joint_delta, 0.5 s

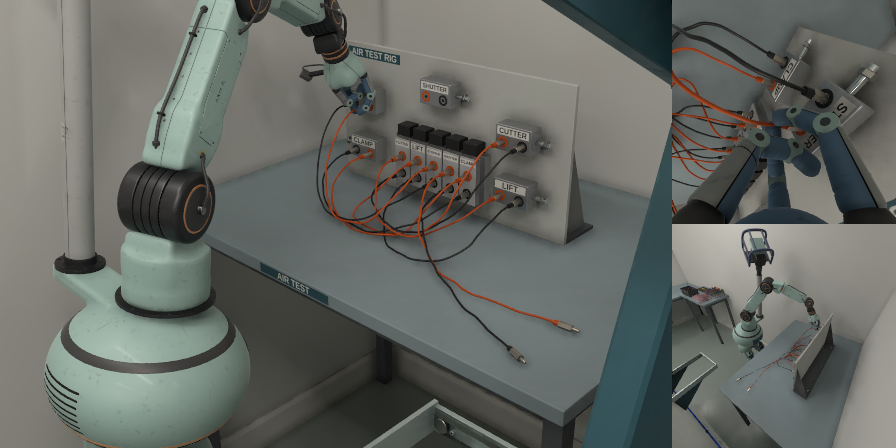R joints -24 24 82 -19 42 32, 600 215 201, 44 2 -90, 90 3 44, 19, tips 0 27 99, 7 -10 138, -8 -10 138. Torso joints 249. Base. Camera -644 -1115 778, 59 68 -43, 74 -67 -4

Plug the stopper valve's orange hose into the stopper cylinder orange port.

R493475542486483520492t500501502i488507496m512507497 B500500500
